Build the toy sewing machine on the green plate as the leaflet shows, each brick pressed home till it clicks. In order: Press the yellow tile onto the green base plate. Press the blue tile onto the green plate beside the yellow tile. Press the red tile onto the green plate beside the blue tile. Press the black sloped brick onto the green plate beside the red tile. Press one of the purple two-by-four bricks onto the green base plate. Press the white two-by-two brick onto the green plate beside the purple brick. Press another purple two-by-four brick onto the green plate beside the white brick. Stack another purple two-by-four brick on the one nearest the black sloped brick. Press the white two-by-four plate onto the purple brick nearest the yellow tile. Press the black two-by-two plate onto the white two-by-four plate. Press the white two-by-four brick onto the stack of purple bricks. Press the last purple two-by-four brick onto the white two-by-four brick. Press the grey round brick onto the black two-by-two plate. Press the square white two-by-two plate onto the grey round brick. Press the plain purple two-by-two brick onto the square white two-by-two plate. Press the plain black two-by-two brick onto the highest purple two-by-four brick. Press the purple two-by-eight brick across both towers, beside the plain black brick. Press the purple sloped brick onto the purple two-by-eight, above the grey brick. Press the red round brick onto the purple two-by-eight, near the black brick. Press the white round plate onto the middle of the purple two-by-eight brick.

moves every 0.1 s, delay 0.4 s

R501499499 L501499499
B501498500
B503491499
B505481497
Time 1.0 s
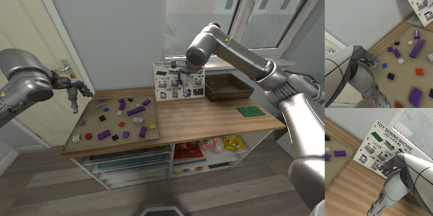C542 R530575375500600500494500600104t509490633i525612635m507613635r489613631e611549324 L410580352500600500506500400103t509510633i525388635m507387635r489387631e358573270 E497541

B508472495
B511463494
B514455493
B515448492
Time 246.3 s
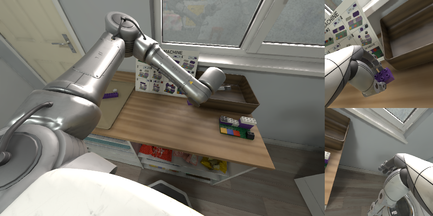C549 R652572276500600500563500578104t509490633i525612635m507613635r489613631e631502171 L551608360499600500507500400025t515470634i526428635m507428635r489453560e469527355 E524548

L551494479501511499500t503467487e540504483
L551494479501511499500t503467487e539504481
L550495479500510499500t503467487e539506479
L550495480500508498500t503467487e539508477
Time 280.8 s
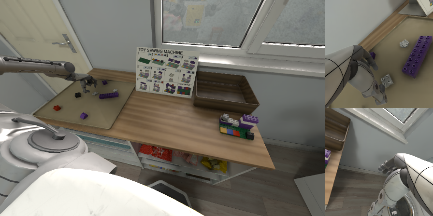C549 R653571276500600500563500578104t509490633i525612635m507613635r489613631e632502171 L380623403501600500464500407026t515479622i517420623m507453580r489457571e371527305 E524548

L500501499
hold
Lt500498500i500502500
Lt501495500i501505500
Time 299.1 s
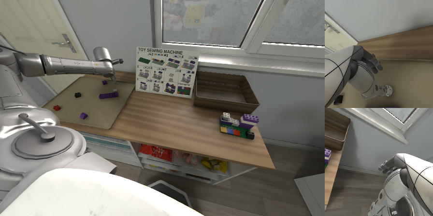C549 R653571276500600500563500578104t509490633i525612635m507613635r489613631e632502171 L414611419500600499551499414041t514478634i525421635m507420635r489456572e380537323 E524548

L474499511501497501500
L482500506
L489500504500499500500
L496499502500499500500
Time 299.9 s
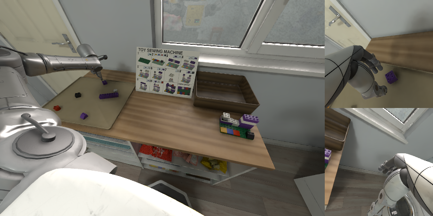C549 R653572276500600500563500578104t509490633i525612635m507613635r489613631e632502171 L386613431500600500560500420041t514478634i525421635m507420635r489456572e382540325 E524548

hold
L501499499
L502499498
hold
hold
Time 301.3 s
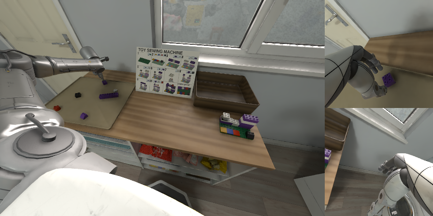C549 R653572276500600500563500578104t509490633i525612635m507613635r489613631e632502171 L386618435500600500560500420041t514478634i525421635m507420635r489456572e384543328 E524548

Lt501496500i500505500m500505500
L500500499t501497500i500505500m500505500
L500499499t500497500i500505500m500505500
Lt500501500i501500500m500505500
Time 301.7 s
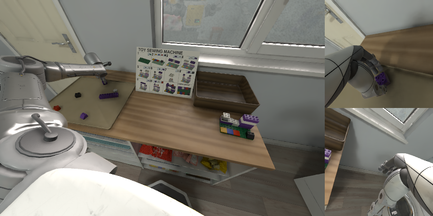C549 R653572276500600500563500578104t509490633i525612635m507613635r489613631e632502171 L386626437500600500560500420035t514475634i525424635m507423635r489456572e386549331 E524548

Lt501488497i499505498m500505498r500500499
Lt502475492i498512496m499510495r500500497
Lt504464487i498517495m499515493
Lt503466488r500500497
L500497499t503466488i498517495r500500497
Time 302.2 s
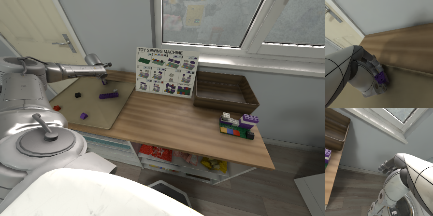C549 R653572276500600500563500578104t509490633i525612635m507613635r489613631e632502171 L386627437500600501560500420029t515473634i526428636m507428636r489456572e387550331 E524548

L500489499t503467487r500500497
L503481497500501500500t503467487r500500497
L517478489500503500500t503467487r500499497
L533481481500504500500t503467487m499516493r500499497
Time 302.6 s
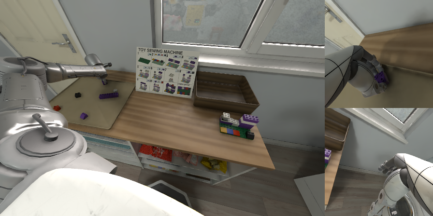C549 R653572276500600500563500578104t509490633i525612635m507613635r489613631e632502171 L387627437500600501560500420025t515471634i526429635m507429635r489456568e387550331 E524548

L545486476500506500500t503467487r500499497e494486493
L550492474499507500500t503467487r500499497e496487494
L551495473499507500500t503467487
L551495473499507499500t503467487r500499499
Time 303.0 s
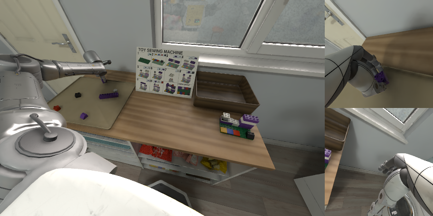C549 R653572276500600500563500578104t509490633i525612635m507613635r489613631e632502171 L389621435500600501558501419025t515470634i525429635m507429635r489456565e385546329 E524548

L551495473499507499500t503467487r500499499
L551495473499507500500t503467487
L552496473500508500500t502467487
L552496474500508499500t502467487
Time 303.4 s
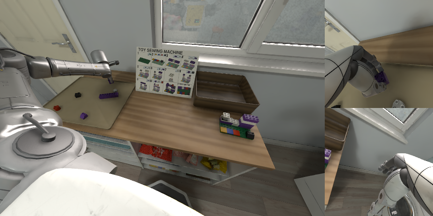C549 R653571276500600500563500578104t509490633i525612635m507613635r489613631e632502171 L409617425499600501551501414025t515470634i525429635m506429635r489455561e382541326 E524548

L552496474499507499500t502467487e510502511
L552496473499507499500t502467487
L551496473499507500500t502467487
L551497473499508500500t502467487
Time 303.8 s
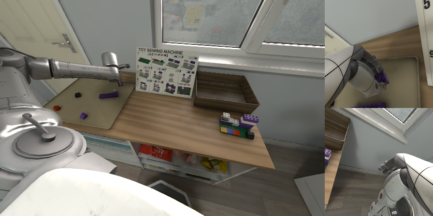C549 R653571276500600500563500578104t509490633i525612635m507613635r489613631e632502171 L430615414499600501541501409025t515470634i525429635m506429635r489454560e382541326 E524548

L551496474499508500500t502467487
L551496475500507499500t502467487e521509519
L551495475500507499500t502467487e524508520
Re502501501 L551495475499507500500t502467487e528509522
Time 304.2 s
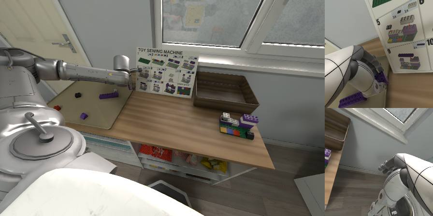C549 R653572276500600500563500578104t509490633i525612635m507613635r489613631e632502171 L452614404500600501532501405025t515470634i525429635m506429635r489454560e386543331 E524548

L551495475499507500500t502467487e532511522
L551495475500507500500t502467487e535511522
L550497475500508500500t501467487e538511522
L551495476500508500500t501467487e539507520
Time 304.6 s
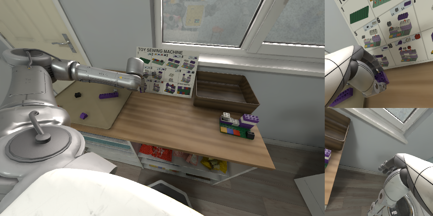C549 R653571276500600500563500578104t509490633i525612635m507613635r489613631e632502171 L473612393500600501521501402025t515470634i525429635m506429635r489454560e395546338 E524548

L551496476499507500500t501467487m500515494
L551495476499507500500t501467487
L551495476499507499500t501468487
L550495477500507499500t501468487
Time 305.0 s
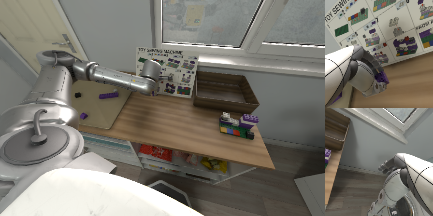C549 R653572276500600500563500578104t509490633i525612635m507613635r489613631e632502171 L495611383500600501511501401025t515470634i525429635m506429635r489454560e409551347 E524548

L551494477500508499500t501468487e550504510
L551494477500508499500t501468487e551499508
Re503501502 L551495477500507500500t501468487
L551495477500507500500t501468488
